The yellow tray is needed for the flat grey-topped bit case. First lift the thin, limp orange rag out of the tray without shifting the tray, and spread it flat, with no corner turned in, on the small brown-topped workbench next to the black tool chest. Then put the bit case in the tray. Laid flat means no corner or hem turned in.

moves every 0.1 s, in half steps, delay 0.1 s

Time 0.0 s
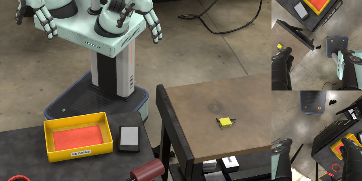C541 R398763646500600500585500447152t500408677i515590678m485590678e377695732 L505760638500600500415500552152t500592677i515409678m485409678e516683726

hold
L497504495500506500500t500496500i500504500m500504500
L491510488500514500500t500493500i500508500m500508500
L480520474500530500500t500490500i500510500m500510500
L469532458500548500500t500490500i500510500m500510500
L460542445500560500500t500491500i500510500m500510500
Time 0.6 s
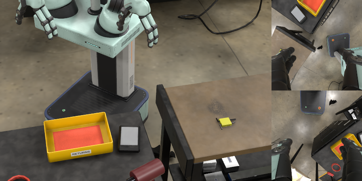C541 R398763646500600500585500447152t500408677i515590678m485590678e377695732 L502763634500600500425500566141t500583677i515419678m485419678e516683723

L456548438498566500500t500493500i500510500m500510500
L454548436498570500500t500494500i500510500m500510500
L454548436498572500500t500494500i500510500m500510500
L454548438498572500500t500493500i500511500m500511500
L456546438498572500500t500493500i500511500m500511500
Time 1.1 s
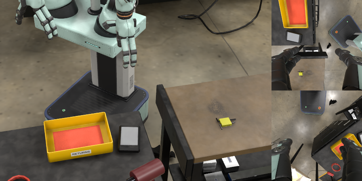C541 R398763646500600500585500447152t500408677i515590678m485590678e377695732 L490776618500600501478499598113t500571677i515435678m485435678e513686703

L457544440498570500500t500492500i500511500m500511500
L457546440498570500500t500492500i500511500m500511500
L457546440498572500500t500491500i500511500m500511500
L456546438498572502500t500491500i500512500m500512500
L456548438498570502500t500491500i500512500m500512500
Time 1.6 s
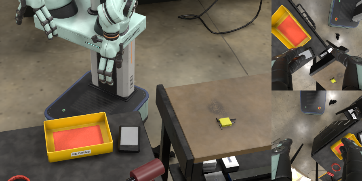C541 R398763646500600500585500447152t500408677i515590678m485590678e377695732 L479788601500600501544499590084t500558677i515452678m485452678e507692683

L456548438498570500500t500491500i500512500m500512500
L456548438498570500500t500491500i500511500m500511500
L456548438498570500500t500490500i500506500m500506500
L457552440498566500500t500490500i500505500m500505500
L457556442498558500500t500489500
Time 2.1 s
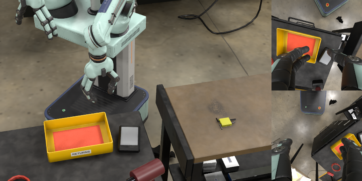C541 R398763646500600500585500447152t500408677i515590678m485590678e377695732 L467802584500600501589500545054t500544677i515467678m485467678e499703664

L460558445498540500500t500493500
L463556451t500492498i500507498m500507498
L471546461t500497500i500501500m500501500
L483532475t500497500i500501500m500501500
L491516488i500497501m500497501
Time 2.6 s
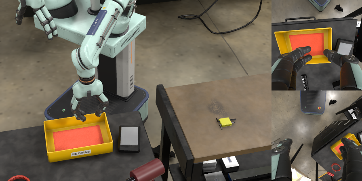C541 R398763646500600500585500447152t500408677i515590678m485590678e377695732 L457816572500600501597500522038t500533677i515472678m485472678e491717649

L497504495i500498500m500498500
hold
hold
L500502502
L500510502
L500522500
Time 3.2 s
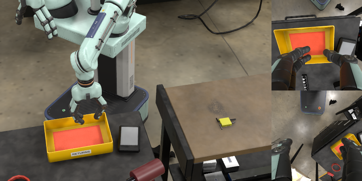C541 R398763646500600500585500447152t500408677i515590678m485590678e377695732 L457817571500600500597500523039t500532677i515470678m485470678e490719648

L498544500498500502500
L498564502
L498574502e506530480
L500574500e504532479
L500564502e500528482
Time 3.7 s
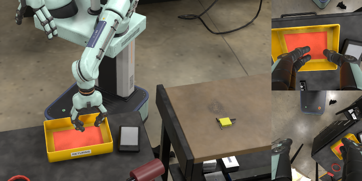C541 R398763646500600500585500447152t500408677i515590678m485590678e377696732 L456830571499600500597501523039t500532677i515470678m485470678e491724644

L500548502e501522485
L498534500
L498524500
L500514500
hold
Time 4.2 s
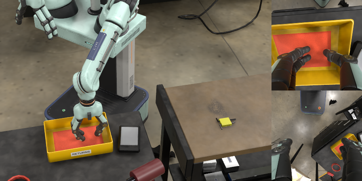C541 R398763646500600500585500447152t500408677i515590678m485590678e377695732 L456843571499600500597501523039t500532677i515470678m485470678e491729641

hold
hold
L500502500
L500504500
L500506500
L500508500
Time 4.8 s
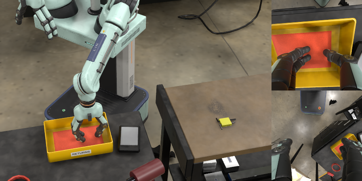C541 R398763646500600500585500447152t500408677i515590678m485590678e377695732 L456844571499600500597501523039t500532677i515470678m485470678e491730640

L500510500
L500508500500500500500
hold
hold
hold
